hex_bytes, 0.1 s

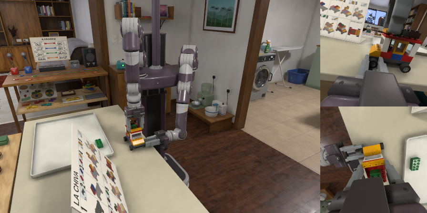R -129 547 951, 0 100 0, -89 0 -45, 63. L -74 640 943, -89 -1 -46, -46 1 89, 27. Base. Camera 662, 0 41 91, 100 -1 0

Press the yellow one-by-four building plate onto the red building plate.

7FB80B7F98008008006F8800800800800800800FFF800800800
